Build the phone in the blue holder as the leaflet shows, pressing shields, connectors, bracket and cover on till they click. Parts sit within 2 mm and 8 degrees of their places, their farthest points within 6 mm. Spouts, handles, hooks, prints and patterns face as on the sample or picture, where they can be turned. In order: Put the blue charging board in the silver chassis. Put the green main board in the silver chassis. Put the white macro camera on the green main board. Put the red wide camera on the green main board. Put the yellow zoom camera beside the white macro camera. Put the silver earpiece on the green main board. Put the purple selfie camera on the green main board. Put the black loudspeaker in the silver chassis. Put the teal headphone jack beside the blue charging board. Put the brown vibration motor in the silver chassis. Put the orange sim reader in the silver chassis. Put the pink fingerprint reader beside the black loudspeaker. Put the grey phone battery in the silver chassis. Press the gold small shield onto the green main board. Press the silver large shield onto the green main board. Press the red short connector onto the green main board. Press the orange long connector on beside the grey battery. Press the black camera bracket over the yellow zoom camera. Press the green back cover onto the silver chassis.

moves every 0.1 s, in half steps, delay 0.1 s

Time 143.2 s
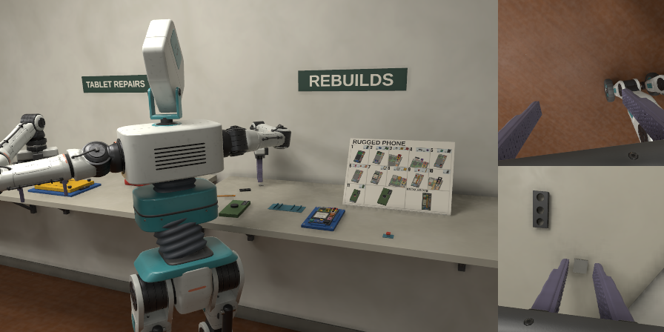C514 R510651767500600500495500600039e532584695 L316615610500600500590500544128e310580542

R503514499
R507524499500498500500
R507524499
R507520499500498500500
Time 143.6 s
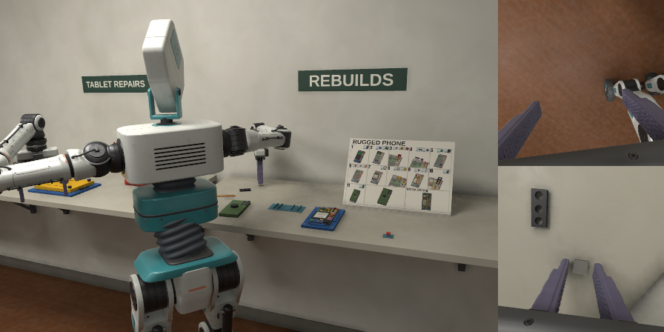C514 R510653767500600500494500600039e532584695 L316615610500600500590500544128e310580542

R504514500
R502508501
hold
hold
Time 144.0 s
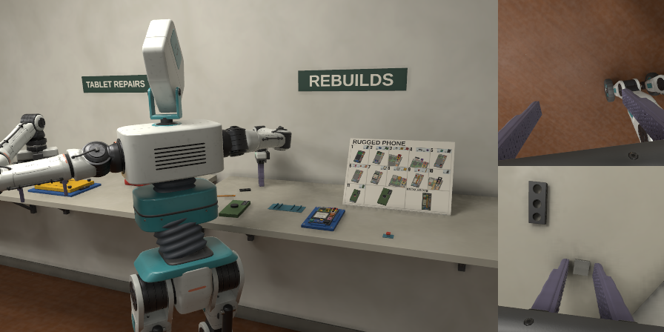C514 R511656767500600500493500600039e532585695 L316615610500600500590500544128e310580542

R500500500500500500477
hold
hold
hold
hold
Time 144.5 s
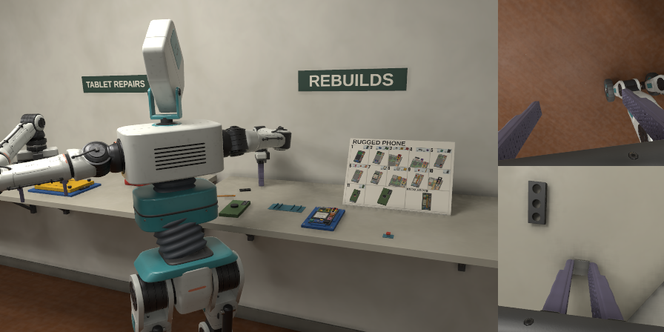C514 R511656767500600500493500600023e532585695 L316615610500600500590500544128e310580542

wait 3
R500494500
R500484500
R499470497
R499458493
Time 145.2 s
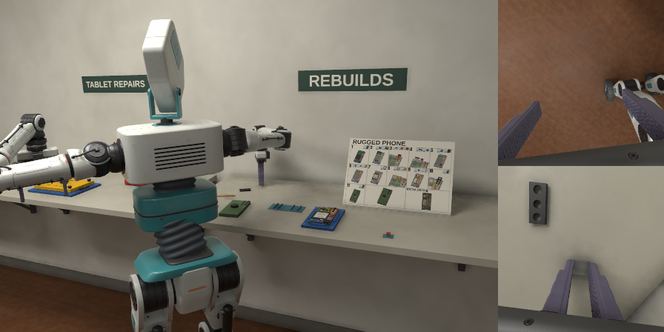C514 R511655767500600500493500600023e532585695 L316615610500600500590500544128e310580542

R495452472500496500500
R491456446500492500500
R488470423500490500500
R485484415498490499500
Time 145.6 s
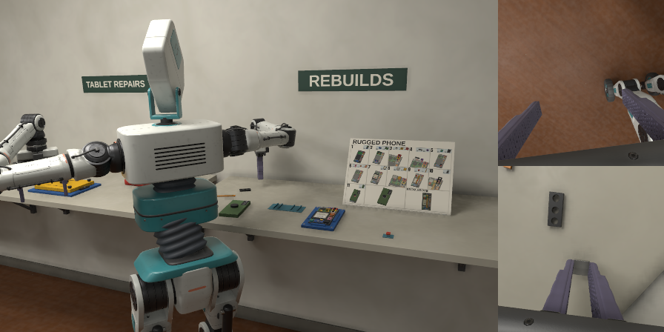C514 R510645761500600501490499600023e538581690 L316615610500600500590500544128e310580542

R487494434497492501500
R493500462497494501500
R496502483
hold
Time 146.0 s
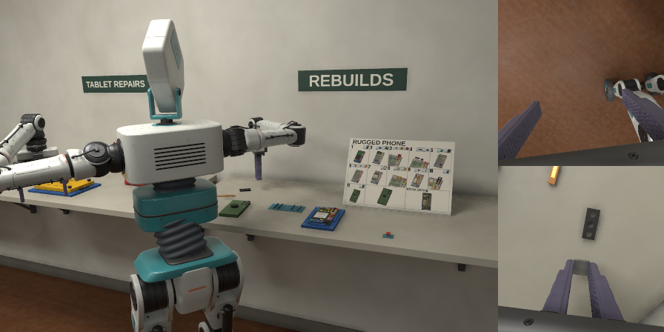C514 R508643747501600501484499599023e546579682 L316615610500600500590500544128e310580542

hold
hold
B500500497
B500500489
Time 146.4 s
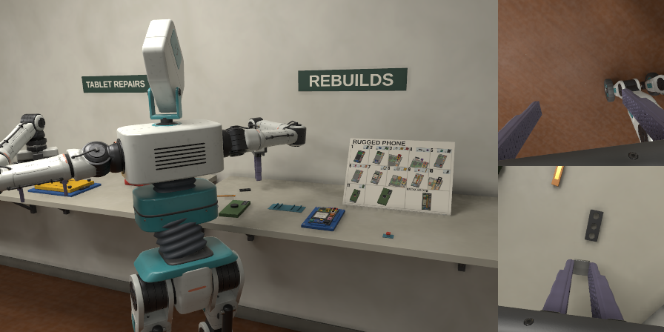C514 R508643746500600500484500599023e546579682 L316615610500600500590500544128e310580542

B500500476
R502500501 B500500463
L501500503 B500500452
R503500499 B500500443
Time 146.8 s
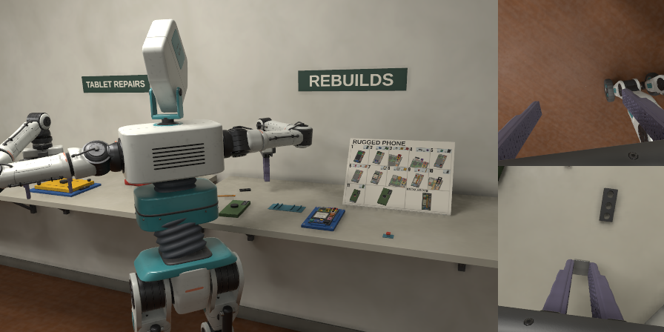C514 R520643739501600500492500600023e552579674 L318615620500600500593500536128e307580551

B500500435
B500500429
B500500426
R501500498 B500500426
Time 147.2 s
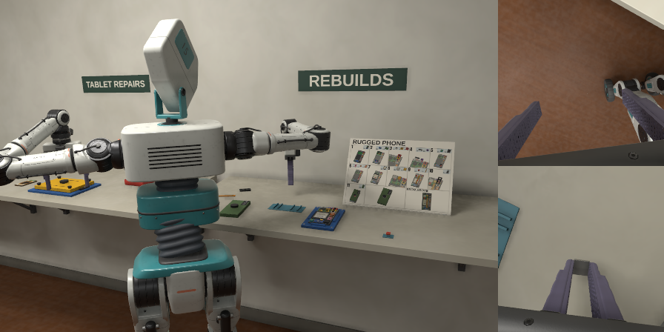C514 R545643722501600500510500599023e565579650 L324615641500600500598500520128e301580577

B500500427
R500500500 B500500430
B500500435
B500500443
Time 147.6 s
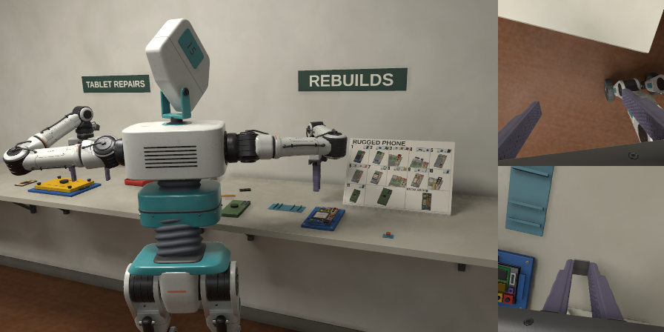C514 R573643692500600500534500594023e574579620 L339615668500600500600500495128e300580608

B500500453
R499500502 B500500464
B500500476
B500500489
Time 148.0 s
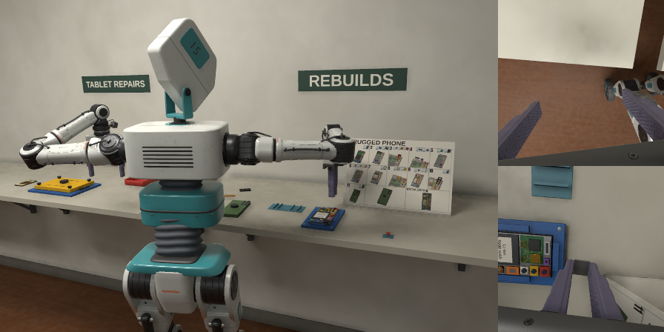C514 R585643673500600500547500589023e577579599 L350615680500600500598500481128e304580629

R497498503 L498500499
hold
R499500502
hold
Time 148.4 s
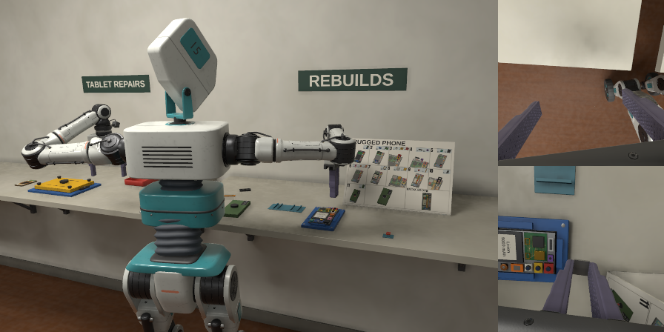C514 R585643672501600500547500588023e577579597 L350615681500600500598500480128e304580631

hold
hold
R493500495
R486500487500498500500
R470502469499494502500
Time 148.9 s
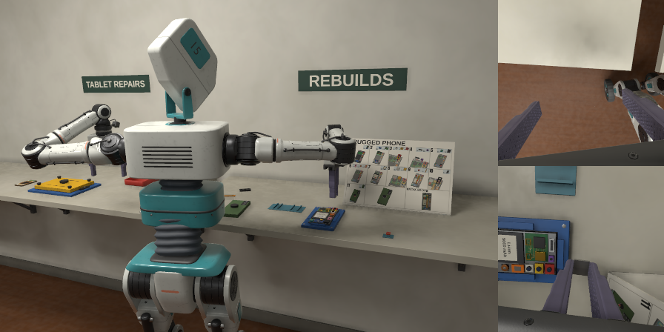C514 R584643671501600500547500588023e577579597 L350615681500600500598500480128e304580631

R455508452499492502500
R448514445500490500500
R449520447499490502500
R464518463499494502500
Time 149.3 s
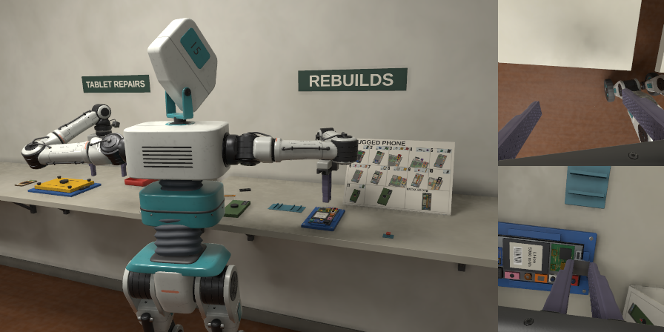C514 R576645663501600500542499591023e576576588 L350615681500600500598500480128e304580631

R480512480
R492504492
hold
hold
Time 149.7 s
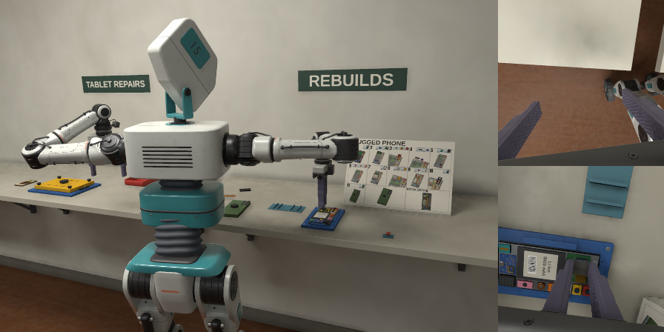C514 R570648657500600500540500592023e576574583 L350615681500600500598500480128e304580631

hold
R500508500
R500514500500498500500
R502516501
R502512501
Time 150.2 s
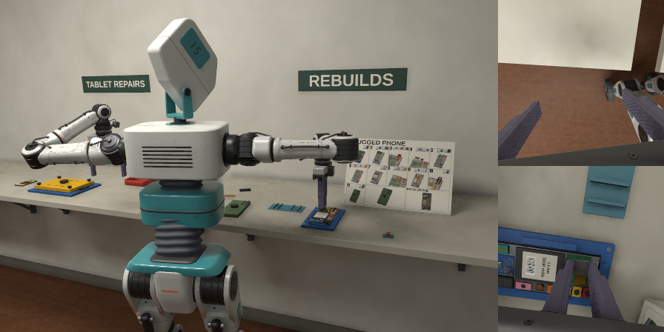C514 R570650657500600500539500592023e576574583 L350615681500600500598500480128e304580631

R500508500
R498506499
R498508499
R500512500
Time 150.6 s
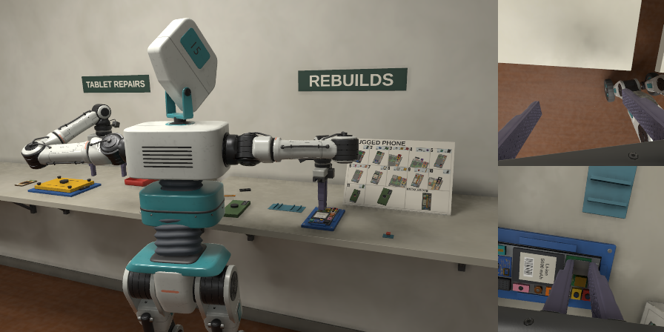C514 R571651657500600500539500592023e576574583 L350615681500600500598500480128e304580631

R500516500
R500518500
R500520500
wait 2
R500510500
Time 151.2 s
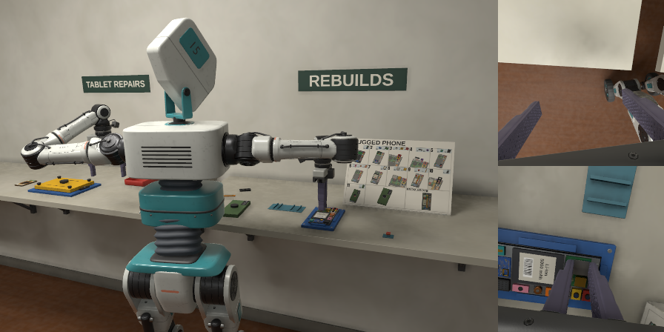C514 R571651657500600500539500592023e576574583 L350615681500600500598500480128e304580631

R500502500500500500510
R500500500500500500505
hold
hold
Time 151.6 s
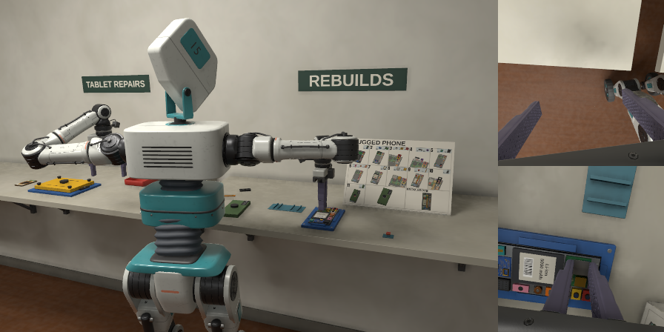C514 R571651657500600500539500592023e576574583 L350615681500600500598500480128e304580631

hold
hold
R500498500
R500494500
R500488500
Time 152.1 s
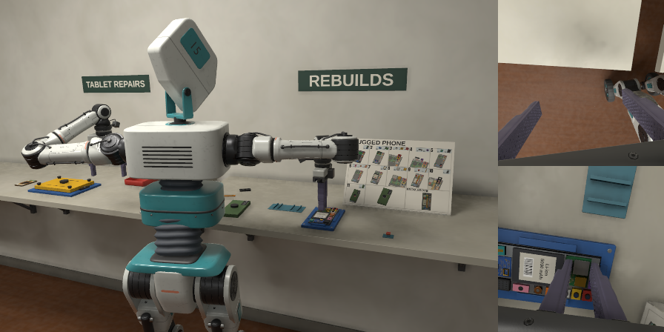C514 R571651657500600500539500592028e576574583 L350615681500600500598500480128e304580631

R500476500
R503466497500504500500
R514468482500518500500
R529478463500532500500
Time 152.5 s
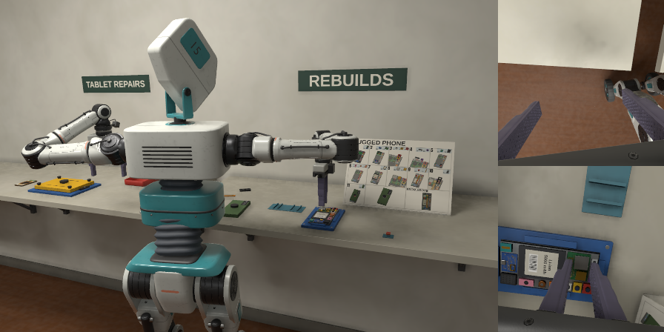C514 R571646657500600500540500592028e576574582 L350615681500600500598500480128e304580631

R549488436500550500500
R568496414500566500500
R579500399500574500500e467466416
R584500391500574500500e462472421
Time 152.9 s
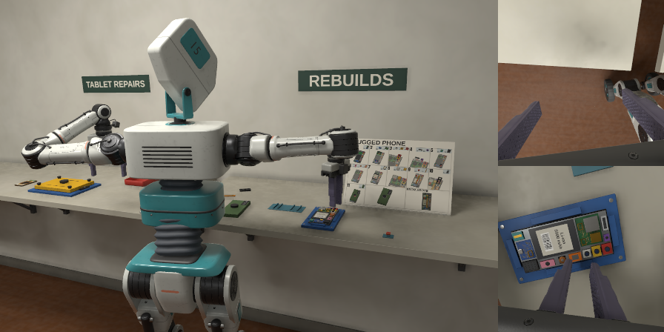C514 R583643641500600500575500566028e572567570 L350615681500600500598500480128e304580631

R584500391500574500500e463474434
R584502391500574500500e468480449
R584506391500574500500
R583512394500572500500
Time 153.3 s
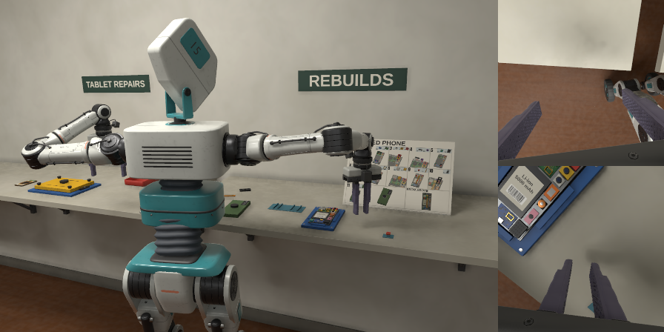C514 R600643620500600500598500521028e564562555 L350615681500600500598500480128e304580631

R573520407498568499500
R558524427498560499500
R536520452498540499500
R517512477499520497500
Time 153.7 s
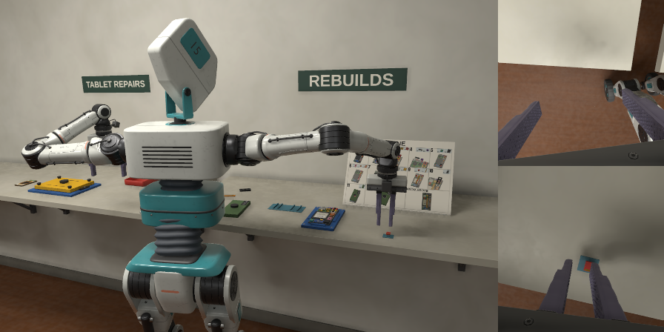C514 R616648598499600500594501466028e561560551 L350615681500600500598500480128e304580631

R505504493
hold
R502500501500500500500
hold
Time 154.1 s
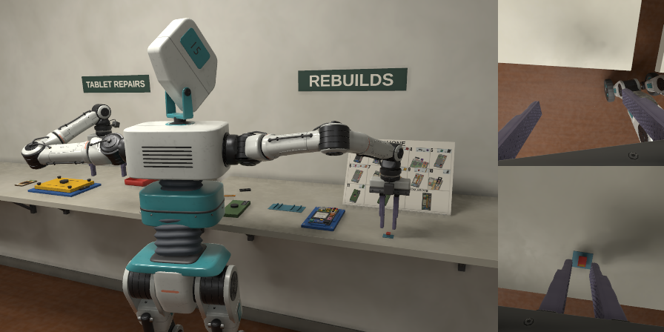C514 R618649597500600500592500461028e561560551 L350615681500600500598500480128e304580631

hold
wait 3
R499500502
hold
hold
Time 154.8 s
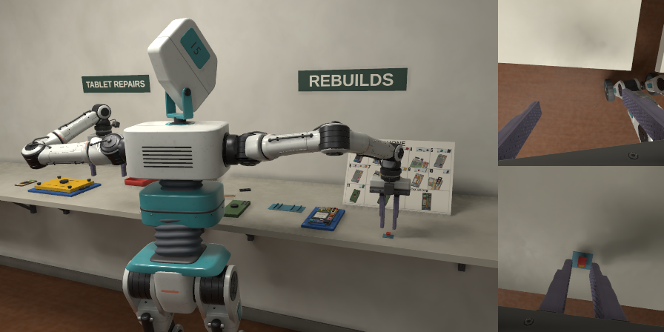C514 R618649597500600500592500461028e561560552 L350615681500600500598500480128e304580631

hold
R500514500
R502526501
R502526501
R502518501500502500500e504512502
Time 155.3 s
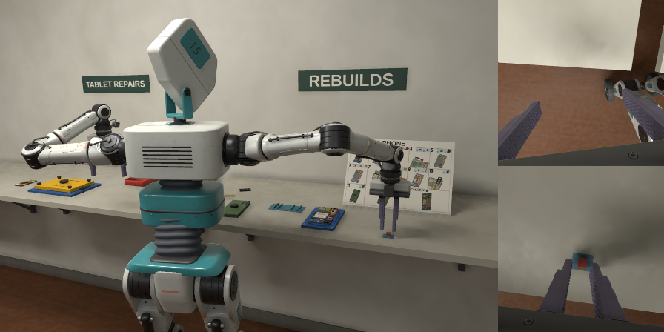C514 R618652597500600500592500461028e562561552 L350615681500600500598500480128e304580631

R502512501
R500508500
hold
R500500500
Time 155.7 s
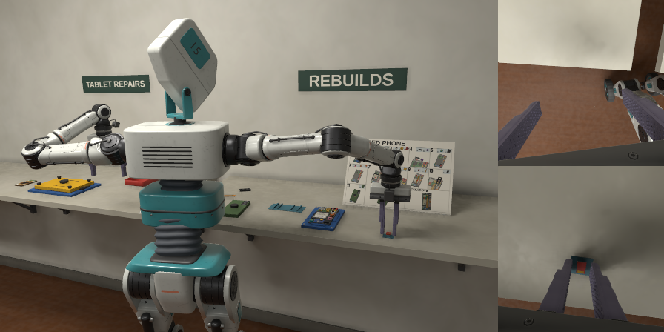C514 R618655597500600500592500460028e563562553 L350615681500600500598500480128e304580631

R500500500500500500479
hold
hold
hold
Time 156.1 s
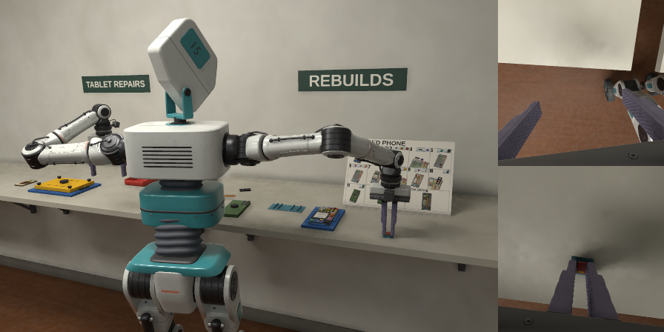C514 R618655597500600500592500460016e563562553 L350615681500600500598500480128e304580631

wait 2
R500494500
R500486500500500500504
R500472500
R497460503
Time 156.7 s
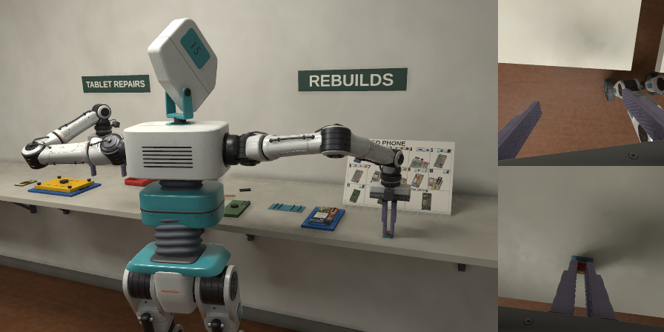C514 R618653597500600500592500461013e562562552 L350615681500600500598500480128e304580631

R485458515
R470462533
R449476558
R428490580e507500509
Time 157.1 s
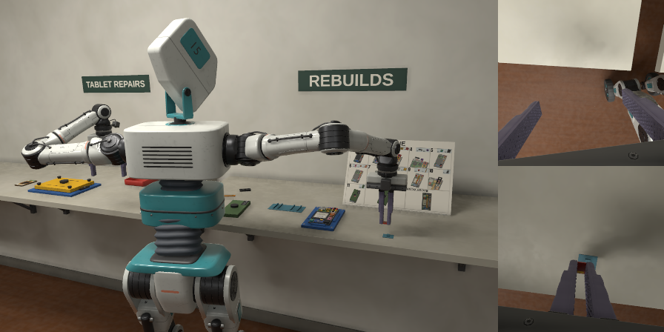C514 R615645601500600500592500460013e561559551 L350615681500600500598500480128e304580631

R415498592e513506516
R410498598e519508526
R409500600e527514538
R409502600e531518548
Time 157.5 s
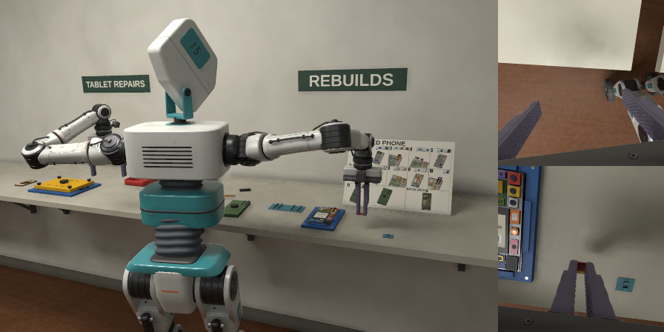C514 R597643620501600500592499461013e563560555 L350615681500600500598500480128e304580631

R410504598e535526561
R411508594e536538568
R423514582
R440518568
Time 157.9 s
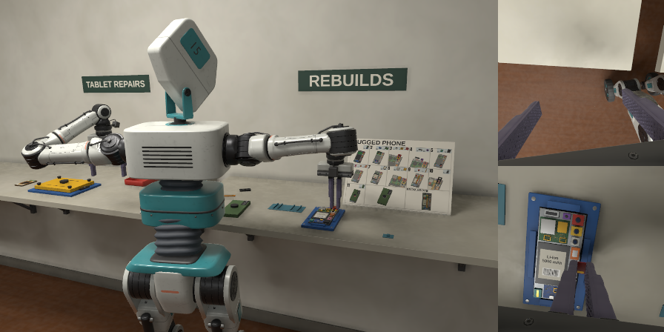C514 R577644641500600500592500461013e571566567 L350615681500600500598500480128e304580631

R462516542
R480510520
R493506506
hold
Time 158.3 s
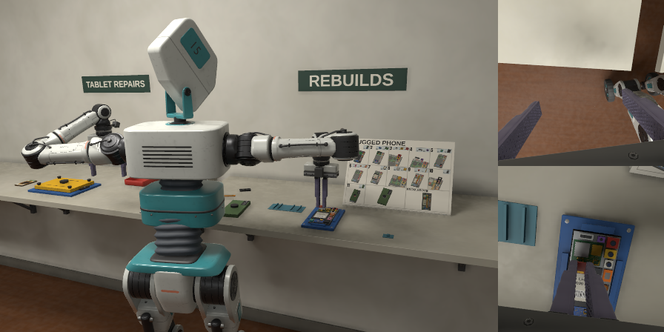C514 R568647651500600500592500461013e575571577 L350615681500600500598500480128e304580631

R500500500
hold
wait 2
R500508500
R500514500
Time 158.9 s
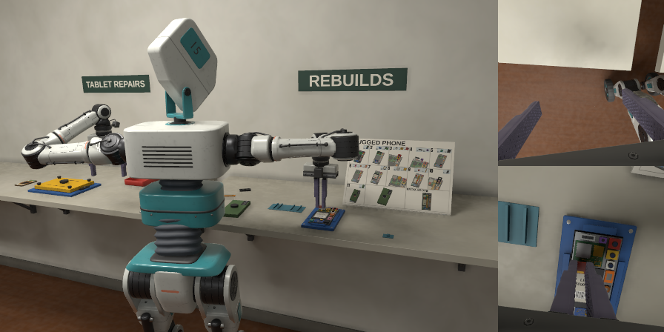C514 R568648652500600500592500461013e575571577 L350615681500600500598500480128e304580631

R500516500
R500512500
R500508500
R502506501
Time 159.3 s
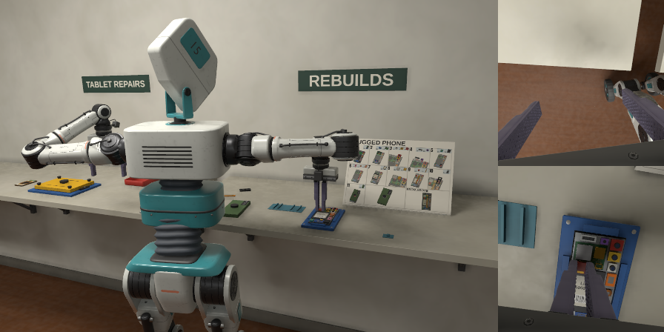C514 R568651652500600500592500461013e575571578 L350615681500600500598500480128e304580631

R502508501
R500512500
R500516500
R500520500
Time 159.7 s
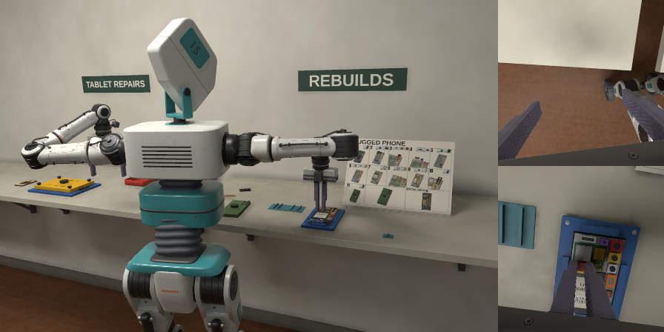C514 R568651652500600501592500460013e575571578 L350615681500600500598500480128e304580631

R500520500
hold
hold
R500510500
R500502500497498501510
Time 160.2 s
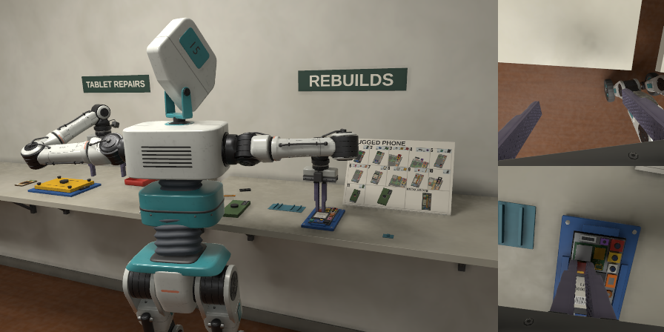C514 R568652652500600501592500460013e575571578 L350615681500600500598500480128e304580631

R500500500497498501505
R500500500500500500500
hold
hold
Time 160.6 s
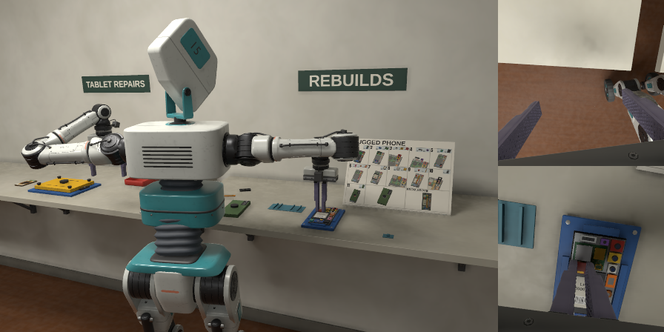C514 R568651652500600500592500461013e575571578 L350615681500600500598500480128e304580631

hold
hold
hold
hold
R500494500
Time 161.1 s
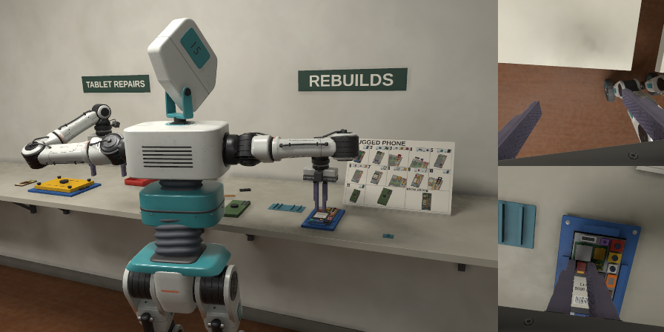C514 R568651652500600500592500461018e575571578 L350615681500600500598500480128e304580631

R500488500
R500476500
R497466503500502500500
R484468513500508500500
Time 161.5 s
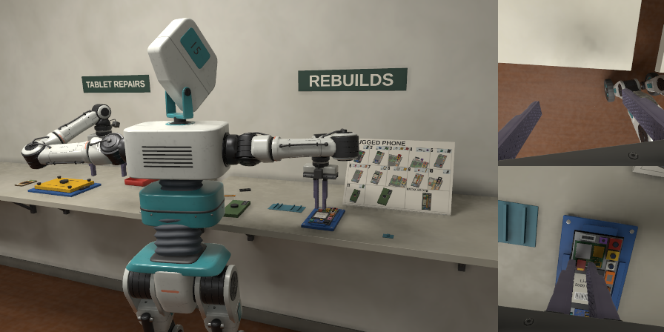C514 R568649652500600500592500461018e575571578 L350615681500600500598500480128e304580631

R466478524500514500504
R440488544500522500500
R417496560500530500507
R406500571500532500500
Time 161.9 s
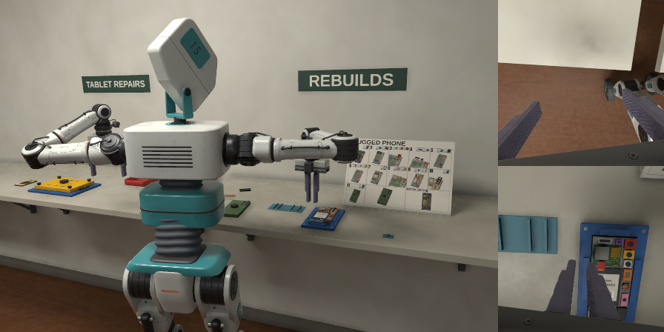C514 R558643659500600500586500449024e576574584 L350615681500600500598500480128e304580631

R401502573500532500503
R398502574500534500500
R396500575500534500500e473536623
R396500575502534501500e464524618
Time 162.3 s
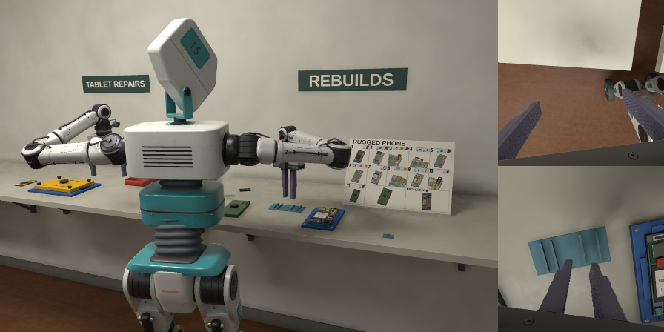C514 R536643675501600500570499429028e575585608 L350615681500600500598500480128e304580631

R398500574502534501500e453524615
R398502574499534502500
R396500575499532502500
R396500575502532501500e430496596
